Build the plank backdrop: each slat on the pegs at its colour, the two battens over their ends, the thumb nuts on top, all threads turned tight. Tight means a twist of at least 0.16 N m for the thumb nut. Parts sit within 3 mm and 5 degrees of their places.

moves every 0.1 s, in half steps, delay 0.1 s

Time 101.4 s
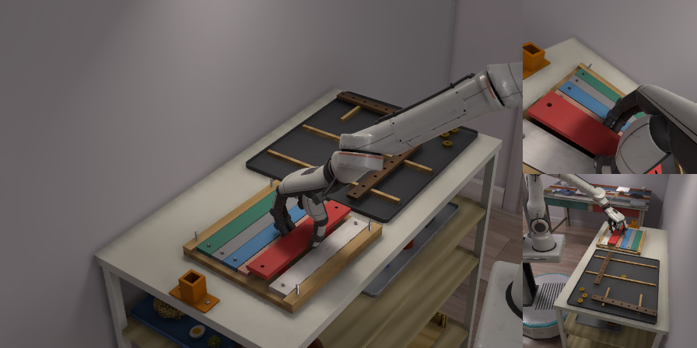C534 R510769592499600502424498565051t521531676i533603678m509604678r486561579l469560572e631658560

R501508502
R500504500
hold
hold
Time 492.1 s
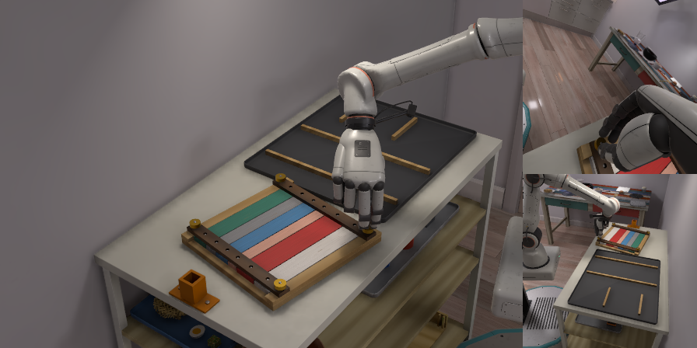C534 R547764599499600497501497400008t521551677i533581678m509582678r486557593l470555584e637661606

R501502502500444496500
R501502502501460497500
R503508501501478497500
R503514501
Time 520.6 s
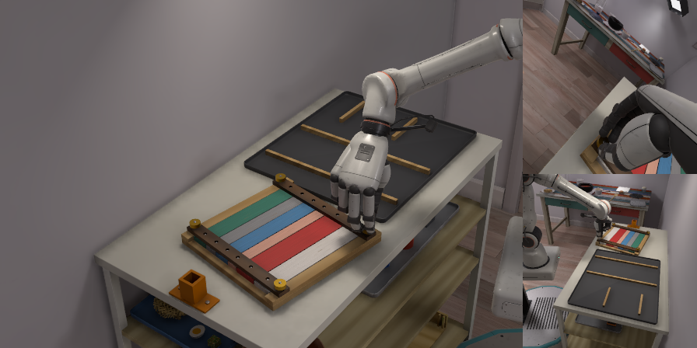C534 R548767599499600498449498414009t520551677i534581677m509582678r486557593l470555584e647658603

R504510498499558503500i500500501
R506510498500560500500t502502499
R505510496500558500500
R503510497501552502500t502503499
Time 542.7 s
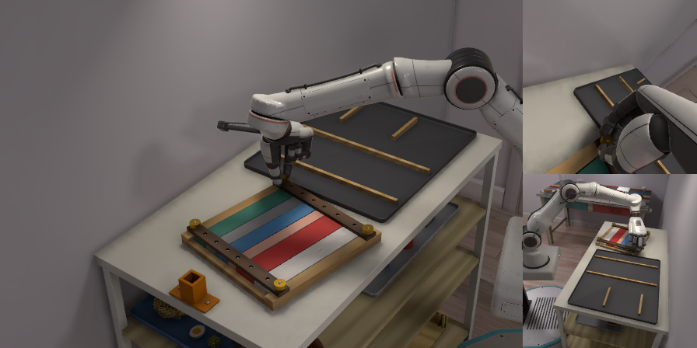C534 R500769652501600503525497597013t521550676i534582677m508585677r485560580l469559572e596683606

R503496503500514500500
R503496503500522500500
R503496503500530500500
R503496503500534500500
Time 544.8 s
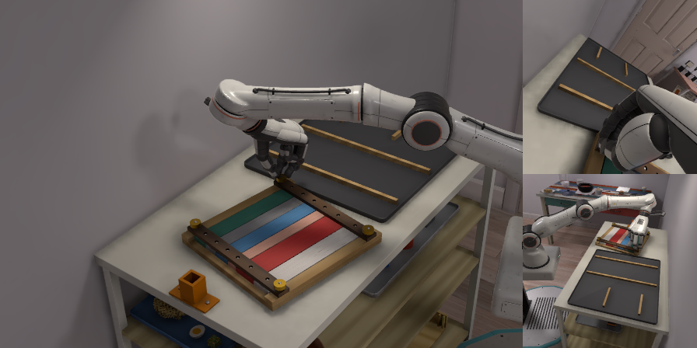C534 R499767653502600503578497563000t526559674i533575675m510587678r486561579l469559572e578710611

Rt499521491i498494498m498484493r500500502l501499501
Rt497502498i500506501m500494497r500498506l501499502
Rt496485502i501516502m500505499r500497512l502496508
Rt495480503i502517503m500507500r500498507l501498507
Rt494477504i501513502m500508501l500499505
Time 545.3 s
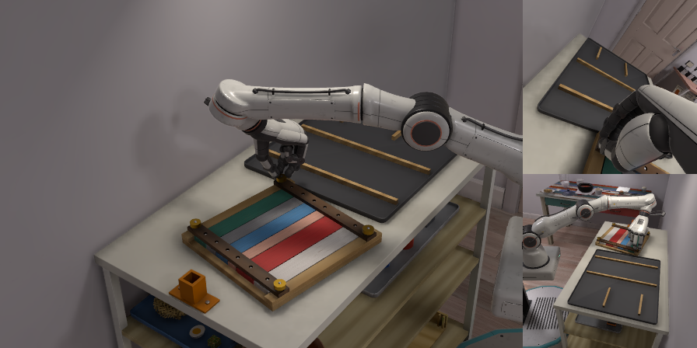C534 R499768653502600503578497563005t526558673i533581676m509587677r486558586l470557576e578710611

Ri500504501r500500503l500500502
Rt499498500m500501500l500500502
Rt501502500m500499500r500500503l500500503
Rt501503500r500500502
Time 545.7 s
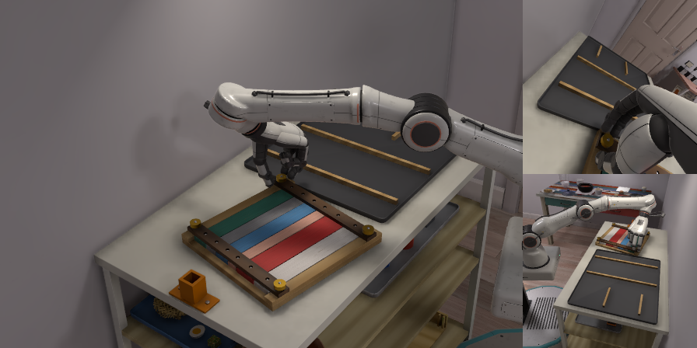C534 R499769652503600502578496563036t520537677i533593678m509595678r486558592l469556582e578710611

Rl501500502
hold
hold
R504490500
R506484500499500503500
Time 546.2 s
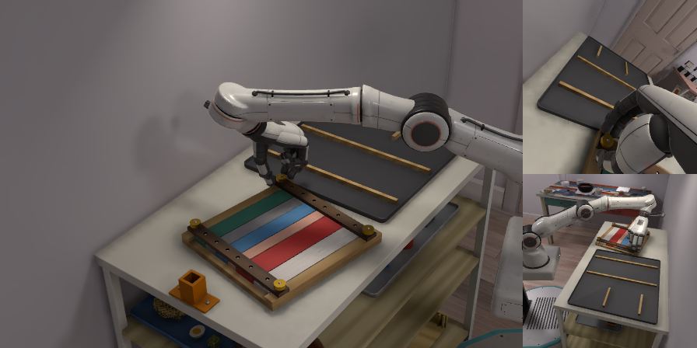C534 R500769652503600502578496563032t521540676i533593678m509594678r486558594l470556584e578710611

R506482500498502505500
R507484501497500503500
R505490502498488501500
R503494501498476501500
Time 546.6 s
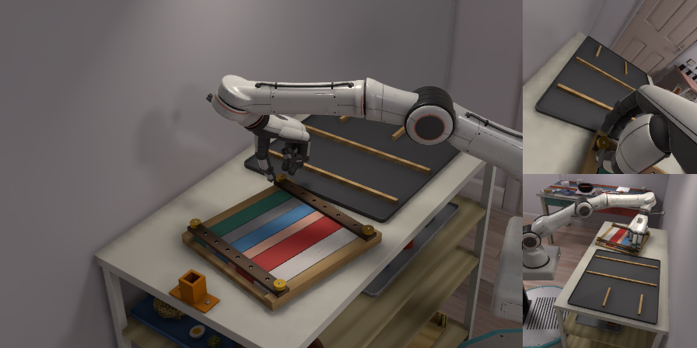C534 R500766652501600501577499564032t521540676i533593678m509593678r486558594l470556584e580707611

R502496499500462500500
R504498498500450500500
R504498498501446502500
R504496500501448502500
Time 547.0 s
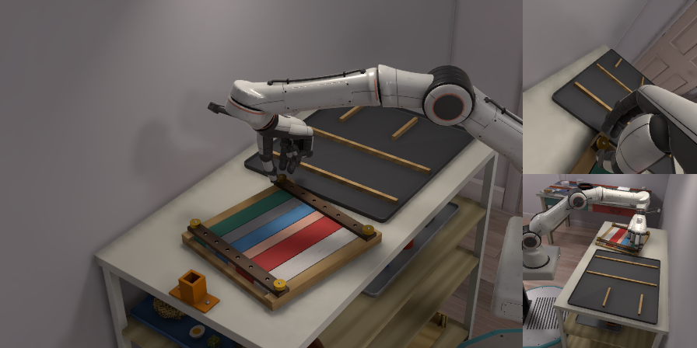C534 R500766652501600500553499585032t521540676i533593678m509593678r486558594l470556584e587694609

R504496498501456502500
R502496499499468503500
R502496499501484502500
hold
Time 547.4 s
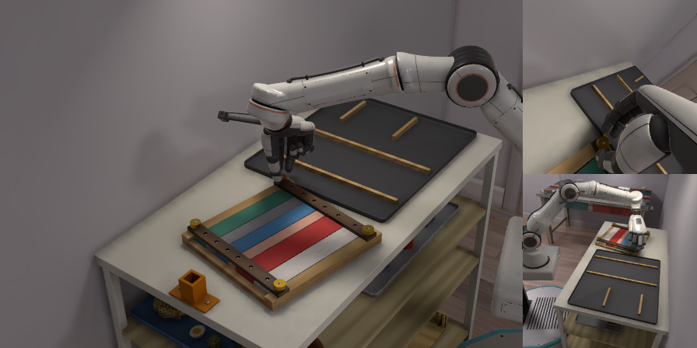C534 R500766652501600499527500596032t521540676i533593678m509593678r486558594l470556584e597682607

hold
R503498501500500500500
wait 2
R501508502504500500500
R501516502506498500500
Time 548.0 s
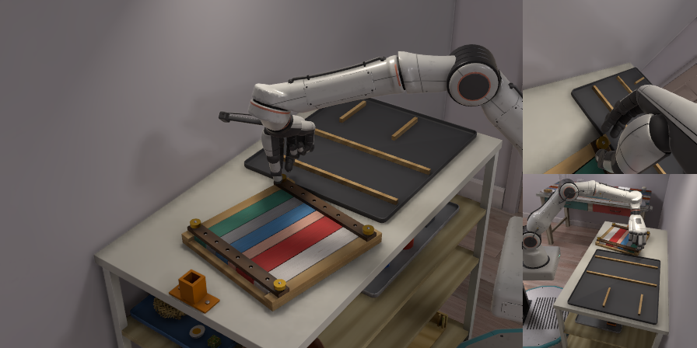C534 R500766652501600500526499597032t521540676i533593678m509593678r486558594l470556584e598682606

R502516499
R503508501502500499500
R503504501
hold
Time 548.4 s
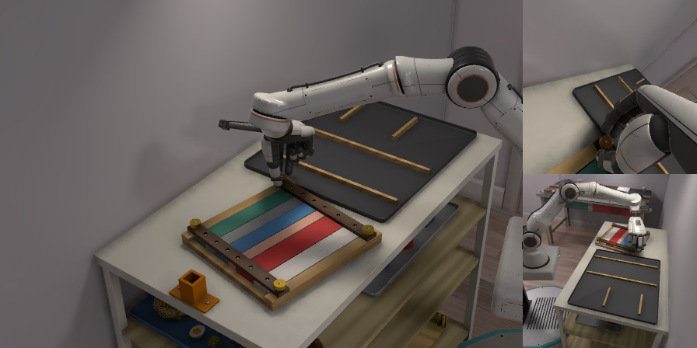C534 R500769652501600503525496597032t521540676i533593678m509593678r486558594l470556584e597682606

R503498501
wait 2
Rt500504500i500494500m500495500
hold
Rt500504500i500494500m500495500
Rt500504500i500494500m500495500
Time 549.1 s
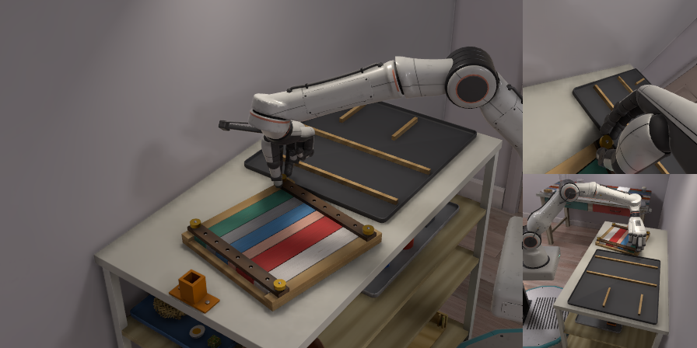C534 R500769652501600503525496597024t521543677i533587678m509589678r486558594l470556584e597682606

Rt500504500i500494500m500495500
Rt500504500i500494500m500499500
Rt500506498i499496498m500497498
Rt502521493i498490495m500490495r500500497l500500497
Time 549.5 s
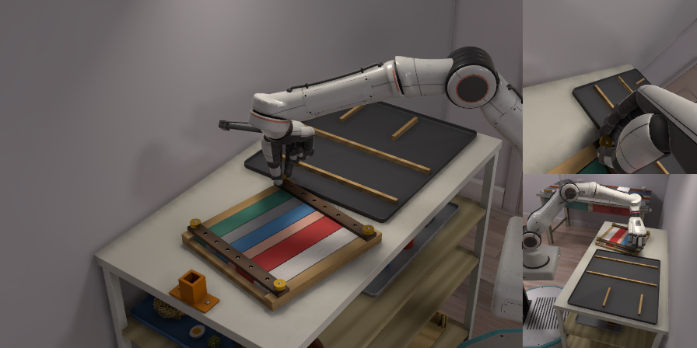C534 R500769652501600503525496597017t521546677i534582679m509586678r486558594l470556584e597682606

Rt503527490i497487494m499486494r500500496l501500496
Rr500500496
Rt503529489i497485495m499486494r500500496l501501496
Rt503532487i497483494m500484493r500500496
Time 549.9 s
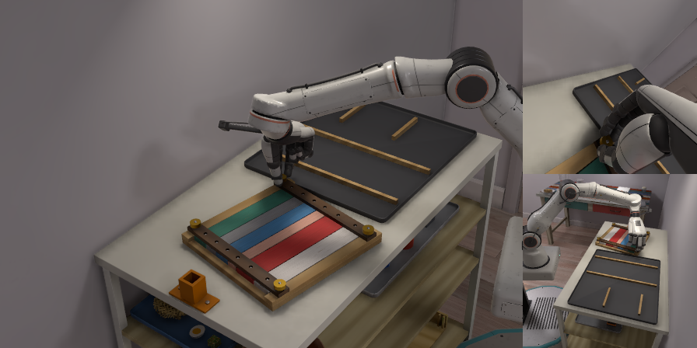C534 R500769652501600503525497597014t522548676i533582678m508585677r486557590l470556580e597683606

Rt503536485i497481493m500483492r500501496l500501497
Rr500501496l500501497
Rt503532488i496484494m499484493r500501496l500501497
Rt503535486i496482493m499482492r499501496l500501497
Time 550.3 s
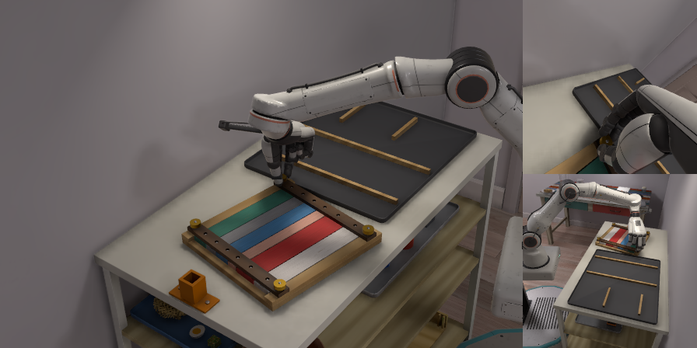C534 R500769652501600503526497597013t522549676i534581678m509585677r486558584l470558576e597683606

Rt503535485r499501497l500501497
Rr499501497l500501498
Rr500502498
hold
hold
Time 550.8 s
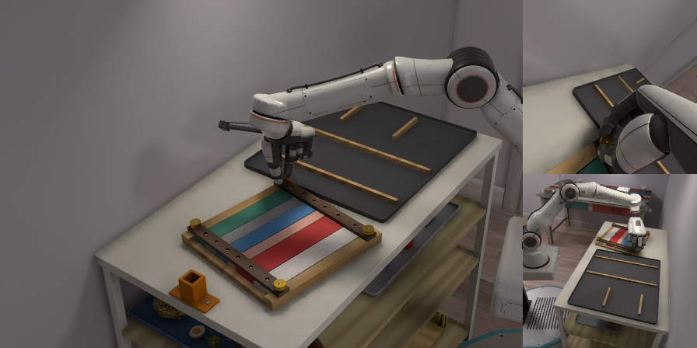C534 R500769652501600503526496597013t522549676i535581678m510585677r486560580l469559572e597683606

hold
R501496502500504500500
R501496502500510500500
R501496502501518502500
R501496502501526502500
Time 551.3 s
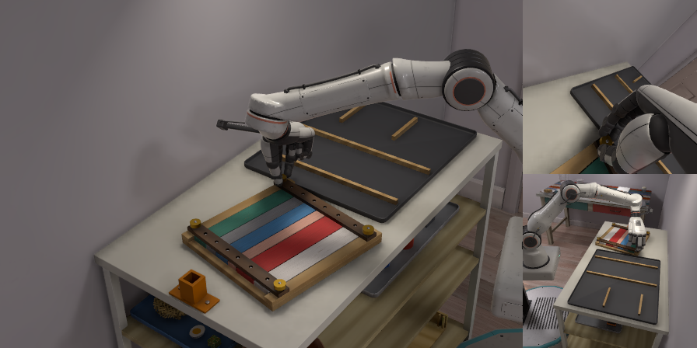C534 R500769652502600503531496595013t521549676i535581678m510585677r486560580l469559572e596684606

R501496502500532500500
R501496502500534500500
R501496502500530500500t507535486
R503496501498524501500
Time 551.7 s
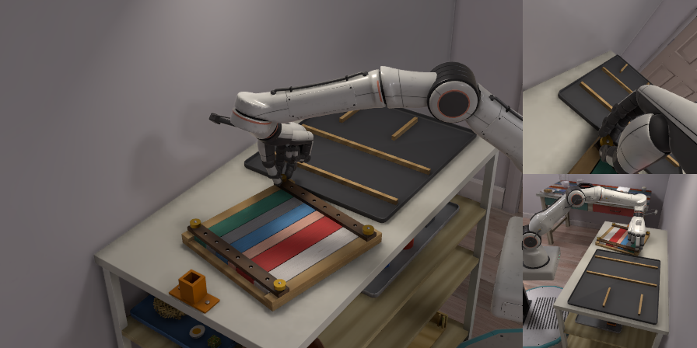C534 R500769652502600504552496585012t517549675i535580677m510585678r486560580l469559572e589691607

R503496501498514501500t510535486m498481491
R503496501500506500500
Rt512535486
hold
